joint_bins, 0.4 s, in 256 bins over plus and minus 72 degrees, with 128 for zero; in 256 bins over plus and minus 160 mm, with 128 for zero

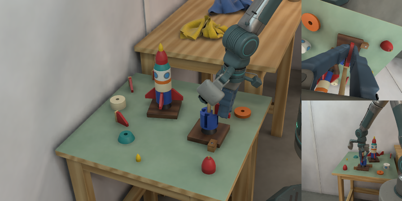R joints -44 18 123 -12 32 61, 382 296 104, 16 0 -99, 12 99 2, 7. Torso joints 80. Base. Camera 151 1320 823, 36 -77 -54, -92 -38 -7

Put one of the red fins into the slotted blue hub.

128 129 129 128 126 127 0 128 128 128 128
